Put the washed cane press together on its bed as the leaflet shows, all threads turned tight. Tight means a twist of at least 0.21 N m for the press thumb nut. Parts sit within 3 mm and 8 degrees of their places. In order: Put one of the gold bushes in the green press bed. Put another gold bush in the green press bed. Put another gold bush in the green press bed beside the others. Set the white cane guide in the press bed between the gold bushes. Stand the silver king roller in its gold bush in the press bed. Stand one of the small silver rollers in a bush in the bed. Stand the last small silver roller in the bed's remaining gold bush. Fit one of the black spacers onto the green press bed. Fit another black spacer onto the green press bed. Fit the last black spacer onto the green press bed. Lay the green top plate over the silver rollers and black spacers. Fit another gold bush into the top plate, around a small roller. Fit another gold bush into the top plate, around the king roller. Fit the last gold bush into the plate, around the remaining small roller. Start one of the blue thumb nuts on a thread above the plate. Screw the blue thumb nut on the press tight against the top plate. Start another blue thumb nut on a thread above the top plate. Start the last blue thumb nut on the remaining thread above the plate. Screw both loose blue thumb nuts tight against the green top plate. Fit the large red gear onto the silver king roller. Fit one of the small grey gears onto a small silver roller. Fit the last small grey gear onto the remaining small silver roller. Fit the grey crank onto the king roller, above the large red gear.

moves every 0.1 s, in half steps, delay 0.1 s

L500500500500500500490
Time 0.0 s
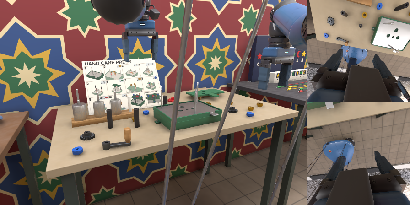C517 R605539411500600500591500542094e582495336 L491515423500600500591500542094e488480347

L492506497502502500500
L482514494502504500468
L467524491504506502500
L453536487506510503468
L441546484508514503500
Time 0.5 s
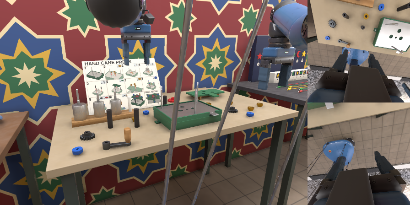C517 R605539411500600500591500542094e582495336 L486519422499600502592500539057e486481344

L432554481510516503500
L426558478512516505500
L428556479512516505500
L434552481510514503500
L441546484508512503500
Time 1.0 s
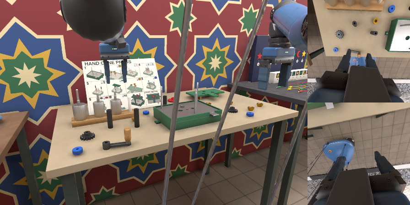C517 R605539411500600500591500542094e582495336 L467534417497599512597500524047e481488333

L455536487508510503500
L471524491506508501500
L482512494
hold
hold
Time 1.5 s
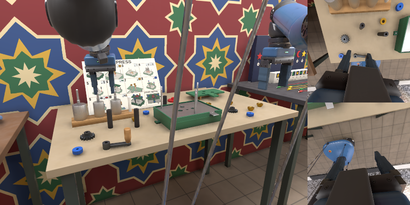C517 R605539411500600500591500542094e582495336 L457541414497599517598500517047e478490327

L500500500
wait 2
B503496500
B508490500
B514482500
B519475499
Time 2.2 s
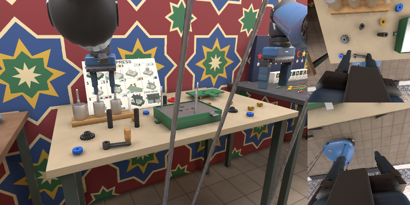C517 R605538413500600500591500542094e583495338 L458541415497598517598499518047e479490329

B524469499
B528465499
B531461499
B533457499
B535455499
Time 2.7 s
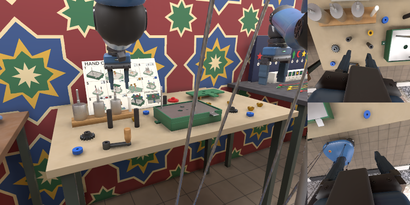C517 R616539433500600500591500542094e593495358 L469542436497599517598500517047e489490349

B536453499
B537452499
L502500502 B537452499
B535454498
B533457498
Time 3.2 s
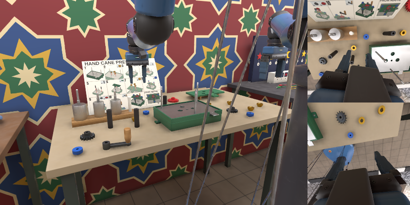C517 R632539462500600500591500542094e608495387 L485542466497599517599500517047e505490378

B531460499
B528464500
B524470500
B520475499
B515481499
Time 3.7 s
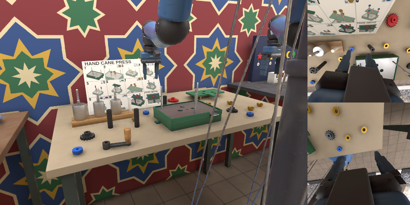C517 R645539486500600500591500541094e621495411 L498542490497599517599500517047e517490402

B509488500
B504495500
hold
hold
hold
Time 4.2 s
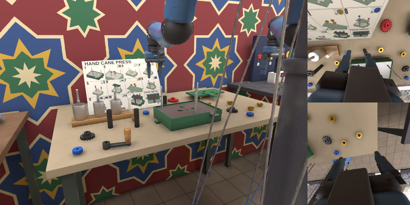C517 R649539492500600500591500541094e624495417 L501542497497599517599500516047e521490409

hold
hold
hold
hold
hold
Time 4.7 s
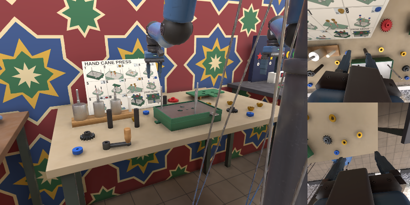C517 R648539492500600500591500541094e624495417 L501542497497599517599500516047e521490409

hold
R490510497500500500490
R482526496500500500469
R474542494
R465552491500500500460
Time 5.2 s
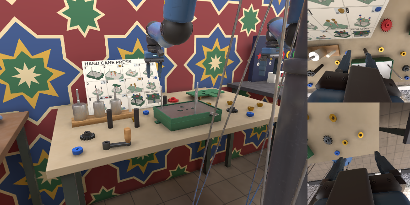C517 R646542491500600500591500541094e624495416 L501541496497599517599500516047e521490409

R457564488500500500460
R453572488502500500468
R451578486
R453578488
R461570491
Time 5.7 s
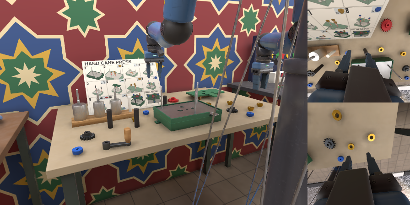C517 R635560488500600500591500541047e624494409 L501542496497599517599500516047e521490409

R470558493
R482544496500502500500
R490530497
R496516498
hold
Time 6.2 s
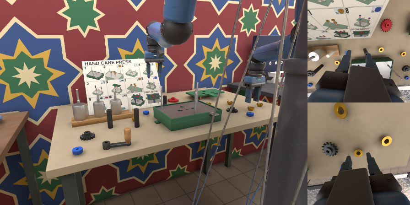C517 R628575487501600500592499540047e626494410 L501542497497599517599500516047e521490409

R500498500
hold
hold
hold
R500518500
R500534502500500502500
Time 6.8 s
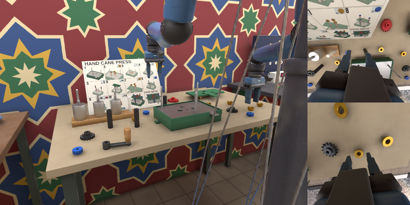C517 R627576487500600500592500540047e626494410 L501542497497599517599500516047e521490409

R500538502
R500532500
R500518498
R500506500
hold
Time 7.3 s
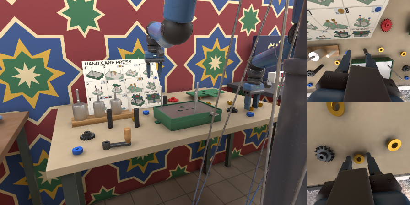C517 R627584487500600500592500540047e626495413 L501542497497599517599500516047e521490409

R500498500500500500460
R500498500500500500460
R500500500500500500460
R500500500500500500460
R500500500500500500469
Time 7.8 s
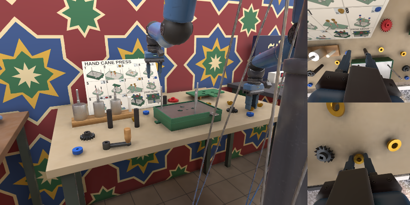C517 R627584487500600500592500540031e626495413 L501542497497599517599500516047e521490409

hold
R498496500
R492484497
R480472496
R455464490
R429462486
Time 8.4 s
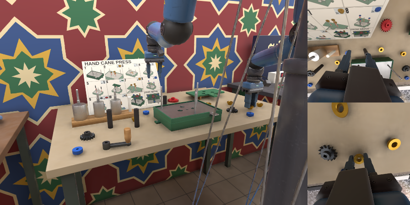C517 R625581487500600500592500540031e626495411 L501542497497599517599500516047e521490409

R409466482
R397470479
R393474479
R393478481
R391480480
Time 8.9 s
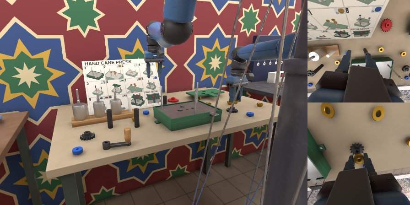C517 R601572482500600500592499540031e631494410 L501542496497599517599500516047e521490409

R391480480
R391480478
R391480478
R389482478
R389484480
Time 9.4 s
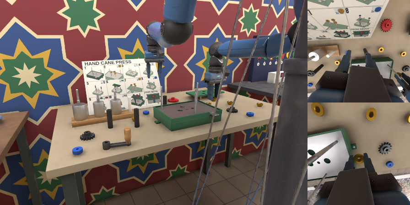C517 R572567476500600500591500540031e628495421 L501542497497599517599500516047e521490409

R391488480
R393494481
R403504481
R417514485
R447524489
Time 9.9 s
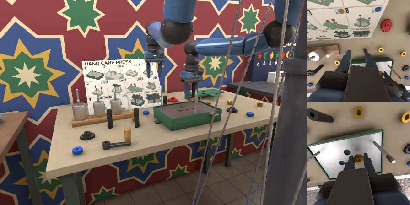C517 R543565471500600500592500540031e611494431 L501542497497599517599500516047e521490409

R472526496
R490518499
hold
hold
hold
